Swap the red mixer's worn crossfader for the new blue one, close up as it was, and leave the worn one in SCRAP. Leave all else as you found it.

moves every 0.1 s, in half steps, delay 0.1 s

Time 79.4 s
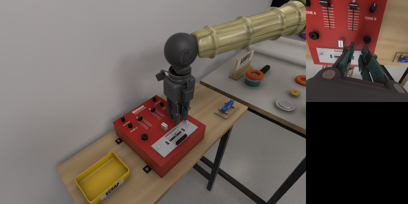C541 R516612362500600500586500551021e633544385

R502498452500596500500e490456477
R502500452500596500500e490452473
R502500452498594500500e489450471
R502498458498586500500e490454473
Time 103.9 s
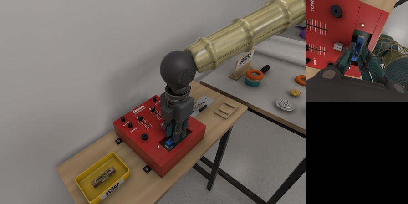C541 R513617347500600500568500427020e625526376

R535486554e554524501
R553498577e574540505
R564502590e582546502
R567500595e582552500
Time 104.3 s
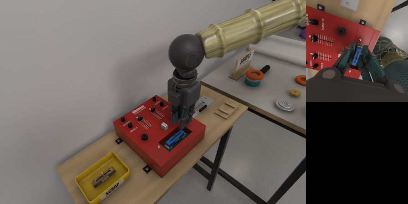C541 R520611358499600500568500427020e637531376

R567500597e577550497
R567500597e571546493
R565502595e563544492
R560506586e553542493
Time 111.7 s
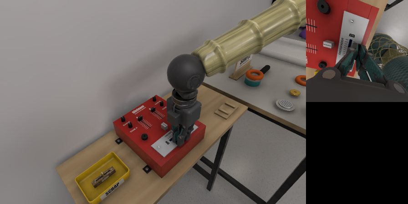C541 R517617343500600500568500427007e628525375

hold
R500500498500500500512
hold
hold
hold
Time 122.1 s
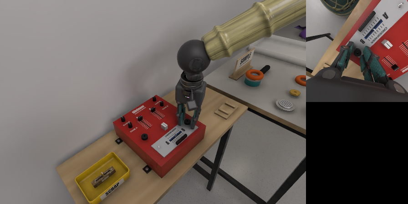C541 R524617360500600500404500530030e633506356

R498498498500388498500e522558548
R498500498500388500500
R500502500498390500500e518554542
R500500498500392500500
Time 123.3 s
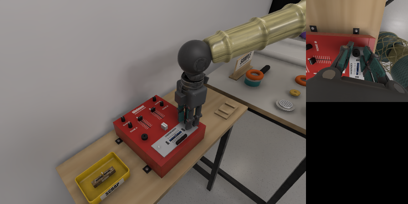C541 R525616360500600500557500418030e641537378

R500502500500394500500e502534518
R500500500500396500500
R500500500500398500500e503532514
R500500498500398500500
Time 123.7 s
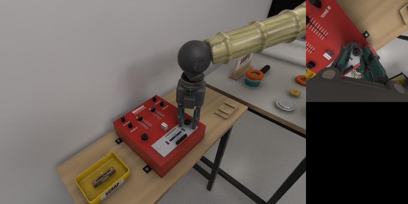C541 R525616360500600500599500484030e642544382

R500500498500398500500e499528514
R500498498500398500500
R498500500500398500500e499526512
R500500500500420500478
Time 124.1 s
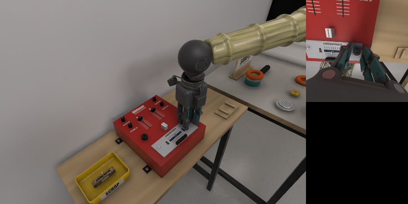C541 R525616360500600500582500558030e642550385

R500500500500462500500
R500498498500490500500
R500498498
R500498498500524500500
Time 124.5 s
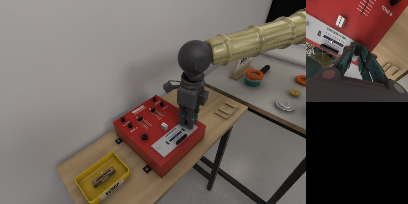C541 R525617360500600500555500584019e642553387

R500498498500566500500e499486494
R500498498500596500500
R502498498500604500500e499474488
R502498500500604498500
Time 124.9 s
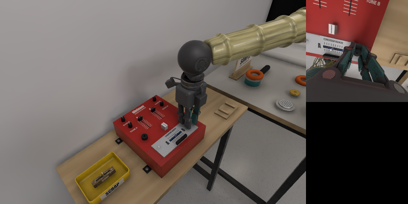C541 R524617360499600500584501555019e642550385

R502500500500606498500e499472488
R502500500500606500500
R502500500500606500500e500470484
R504500500500610498500
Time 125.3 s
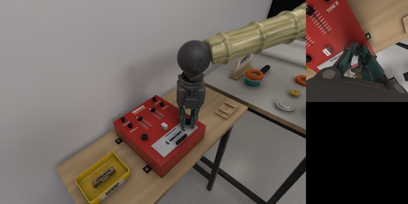C541 R524617360499600500599501490019e642544383

R504500500500610498500e498466482
R504500500500610498500
R504500498500610498500e494462479
R504500498500610498500
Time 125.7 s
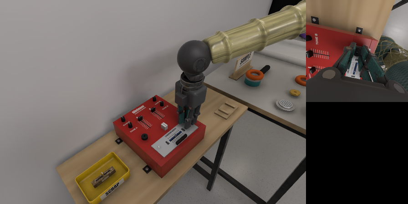C541 R524617360499600500554501416018e641537379

R504500498500610498500e494460475
R504500498498610498500
R504500498498612498500e493456471
R504500498500610498500
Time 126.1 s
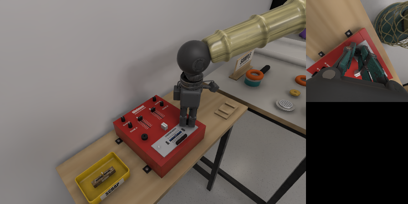C541 R524617361499600500476500403018e640529373

R504500498500610498500e489452467
R504500498500612498500
R504500498500614500500e484446460
R504500498500614500500
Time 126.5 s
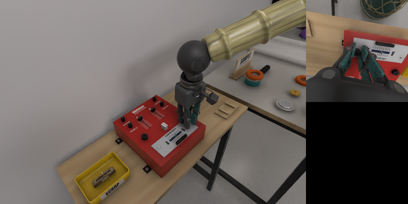C541 R524617361500600500418500443018e637518366

R504500498498616500500e476442452
R502500498498618498500e471442447
R502500500500620498500e463438440
R502498500500598498500
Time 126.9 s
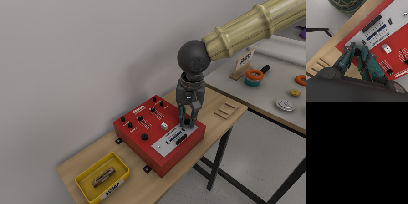C541 R524617360499600500406499534018e632506356

R502498500500552498500
hold
hold
R500500500500500500500
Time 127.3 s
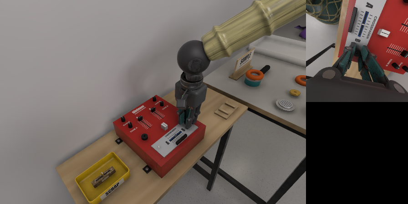C541 R524617360500600500430500571018e628499349

hold
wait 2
R500500500500500500512
hold
hold
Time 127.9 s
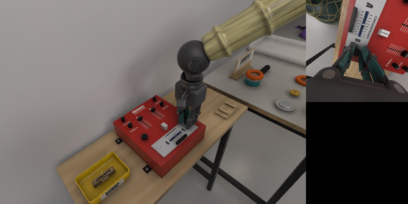C541 R524617360500600500430500571029e628499349

hold
hold
R500500498500466500500
R502498498500418500500e530546545
R502500500500392500500e536564562
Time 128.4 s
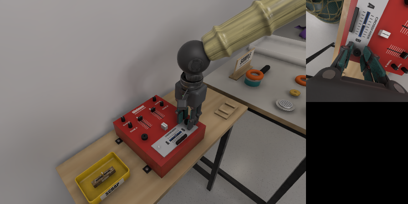C541 R524617360500600500427500569030e629501350

R500502502500386498500e530564561
R498500500500386498500
R498500498500388500500e522558546
R500500498500390500500
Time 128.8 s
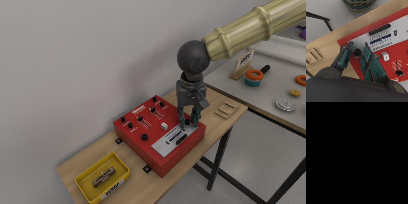C541 R524617360500600500400500496030e636514362

R500502500500390500500e516552540
R498500498500392500500
R500500498500394500500e511548531
R500500498500394500500
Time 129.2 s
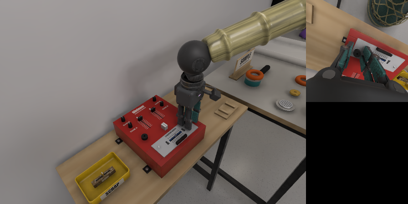C541 R524617360500600500444500417030e639525371

R500500500500392500500e506542525
R498500500500392498500e506542527
R498500498500394498500
R500500498500394500500e504536520
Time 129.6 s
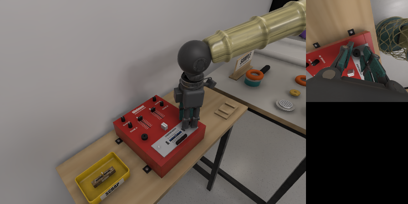C541 R525617360500600500522500402030e641534377

R500498498500392500500
R500500500500392500500e504536520
R498500500500394500500
R500500498500396500500e502534516
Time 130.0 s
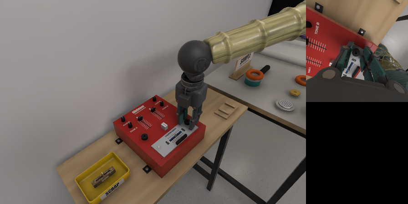C541 R525616360500600500586500449030e642542381

R500500498500398500500
R500500500500398500500
R500500500500396498500e499528514
R500500498500398498500
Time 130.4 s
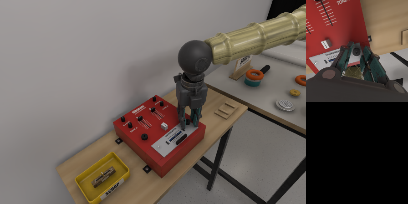C541 R525616360499600500597500525030e642548384

R498500500500398500478
R498498498500424500500e501522510
R500500498500466500500
hold
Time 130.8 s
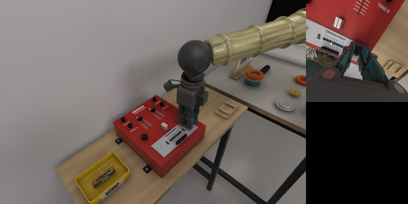C541 R525616360500600501558500581020e642553387

hold
R500500498498528500500
R500500498498570500500
R500502498500596500500e499476490
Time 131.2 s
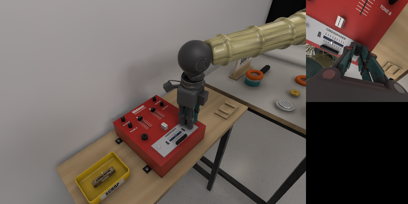C541 R525616360500600500557500582019e642553387

R500502500500604500500
R502502500500606500500e499472486
R502502500500606498500
R502502500500604498500e499472488
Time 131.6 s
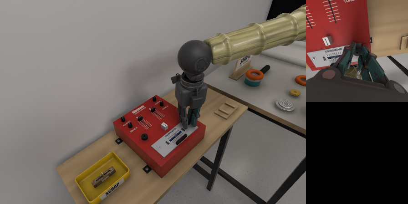C541 R524616360499600500599501516019e642548384

R502502500500606500500
R504502500500608500500e500470484
R504502500500610498500
R504502500500610498500e496466482
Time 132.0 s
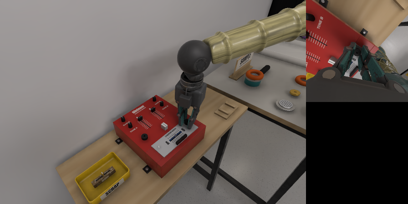C541 R524616360499600500581501442019e642541381

R504502500500610498500
R504502498500610500500e496462478
R504502498500610498500
R504502498498610498500e492460475
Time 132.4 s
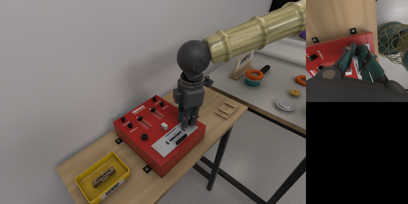C541 R524616360499600500513501401019e641534376

R504502498498610498500
R504502498500610500500e491458471
R504502498500610498500
R504502498498610498500e485450464
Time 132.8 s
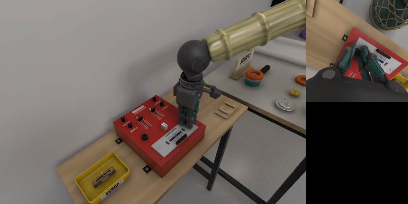C541 R524617361499600500437500422018e639524371

R504502498498614498500e483450462
R504502498500616500500
R502502498500614500500e475440449
R502502498500616498500e471442449
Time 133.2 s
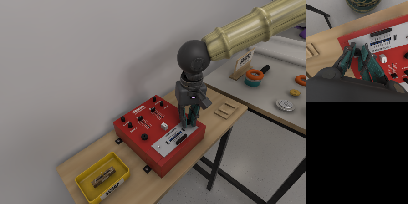C541 R524617360499600500401499484018e636513362

R502502500500618498500
R502500500500594498500e469446447
R502500500500546498500
R502500500500514500500
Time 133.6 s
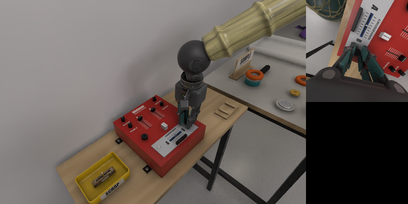C541 R524617360500600500426500567018e629501351

hold
hold
R500500500500500500500
hold
hold
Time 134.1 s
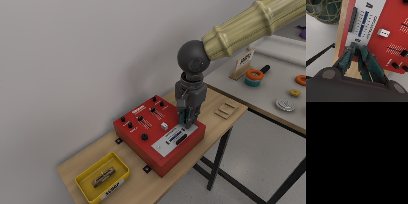C541 R524617360500600500430500571018e629500350

hold
R500500500500500500512
hold
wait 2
R500500498500482500500
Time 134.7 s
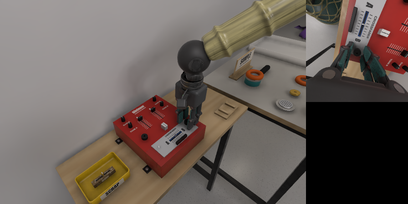C541 R524617360500600500430500571030e629500350

R500500498500436498500e521536536
R502502500500400498500
R502502502500388500500e533564559
R500500498500388500500
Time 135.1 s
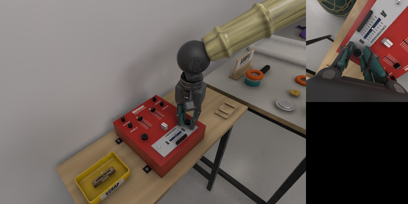C541 R524617360500600500407500536030e633507356

R498500498500388500500e522558548
R498502498500388500500
R500502500500390500500e516554540
R500500500500392498500
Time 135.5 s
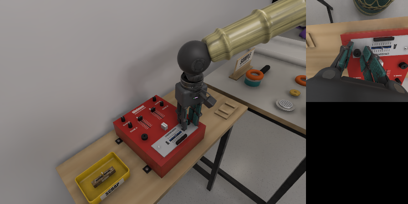C541 R524617360500600500412500453031e638519367

R500500500500392498500e509548533
R498500498500392500500
R500500498498394500500e510544527
R500498498500394500500
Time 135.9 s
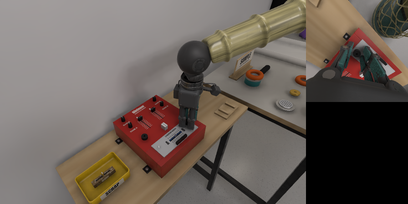C541 R524617360500600500474500403030e640530374

R498500500500392500500e506540525
R498500498500392500500
R500500500500394500500e502536520
R500500498500394500500
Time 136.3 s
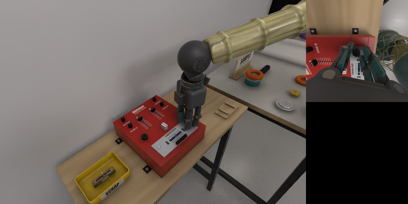C541 R525617360500600500552500415030e641538379

R500500498500392500500e500536518
R498500500500394500500
R500500500500398500500
R500500498500398500500e501530514
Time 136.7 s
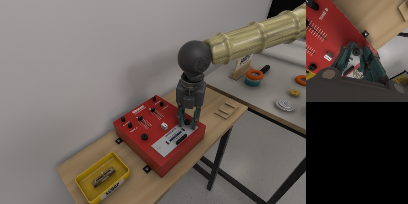C541 R525617360500600500595500469030e642545383

R500500498500398500500
R500502500500398500500e499528512
R500500500500398500500
R500498500500410500478e499524510
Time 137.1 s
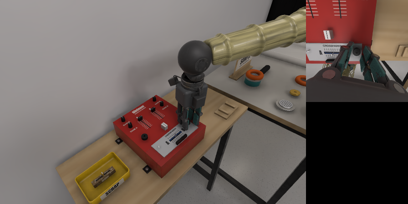C541 R525617360500600500585500553030e642551386

R500500500500448500500
hold
R500500498
R500500498500514500500
